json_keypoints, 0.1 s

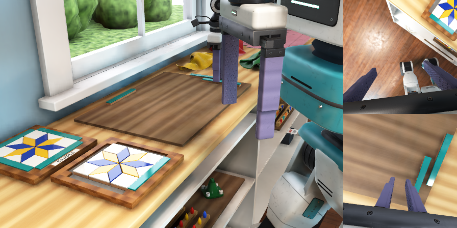R 113 -585 56, 0 0 -100, -56 -83 0, 29. L 340 180 251, 0 0 -100, 0 -100 0, 128. Base. Camera 571 701 485, -20 -90 -39, -97 22 -2
{"right": {"points": [113.4, -586.0, 176.3, 127.4, -565.1, 56.4, 99.5, -605.9, 56.2]}, "left": {"points": [339.8, 180.1, 371.0, 339.7, 106.0, 251.0, 339.7, 254.0, 250.9]}, "base": [0.0, 0.0, 0.000]}

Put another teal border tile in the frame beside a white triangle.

{"right": {"points": [91.2, -620.6, 172.3, 107.2, -601.5, 52.4, 75.4, -639.4, 52.3]}, "left": {"points": [340.1, 179.7, 371.6, 340.1, 105.7, 251.6, 340.1, 253.7, 251.6]}}
